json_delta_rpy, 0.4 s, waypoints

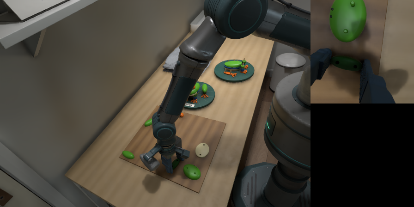R 520 314 21, 3 7 -100, 38 92 8, 59. Base. Camera 302 673 748, 38 -65 -66, -92 -35 -18

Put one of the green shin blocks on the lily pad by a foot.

{"arm": {"position": {"x": -1.2, "y": -5.0, "z": 21.4}, "rotation": {"roll": -0.1, "pitch": 0.1, "yaw": -0.5}, "grip": 0.60}, "base": {"forward": 0.0, "left": -0.2, "turn_left": 0.0}}
